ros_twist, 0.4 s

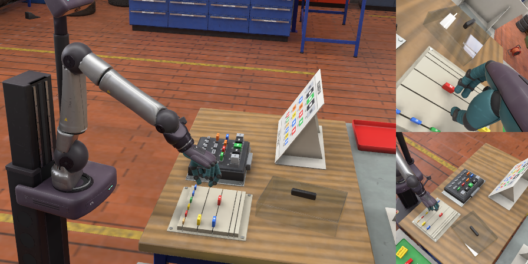R 534 50 92, 5 1 -100, 97 23 5, 23, tips 15 28 124, 24 65 125, 7 65 125, -10 40 66, -21 39 59. Base. Camera 1057 -1339 935, -34 85 -41, 92 38 3

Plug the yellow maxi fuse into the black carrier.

twist: {linear: {x: 0.049, y: -0.193, z: -0.072}, angular: {x: 0.00, y: 0.02, z: -0.02}}
gripper: {position: 0.023}
thumb: {thumb_x: 0.000, thumb_y: 0.000, thumb_z: 0.000}
index: {index_x: 0.000, index_y: 0.000, index_z: 0.000}
middle: {middle_x: 0.000, middle_y: 0.000, middle_z: 0.000}
ring: {ring_x: 0.000, ring_y: 0.000, ring_z: 0.000}
little: {little_x: 0.000, little_y: 0.000, little_z: 0.000}
cmd_vel: {linear: {x: 0.000, y: 0.000}, angular: {z: 0.000}}
